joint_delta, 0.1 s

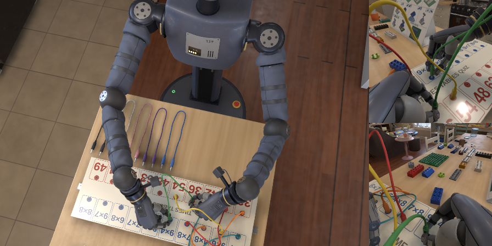R joints 74 10 -52 50 73 -58 25, 732 17 67, -13 57 -81, 97 23 0, 1, tips 14 34 125, 16 56 126, 7 44 65, -10 42 58, -21 41 53. L joints 57 20 -26 74 68 -80 16, 653 88 69, -22 -54 -81, -92 38 0, 1, tips 14 -35 125, 16 -57 126, 7 -45 63, -10 -43 56, -22 -41 51. Torso joints 644. Base. Camera 854 121 1291, -36 -10 -93, -23 97 -1

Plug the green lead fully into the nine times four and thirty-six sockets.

R498499500497500502498499t501511497i502490497m500501498r500501498l500501499 L497500501499500503498499t502487496i502513495m500500500r500500500l501501501 B500500500
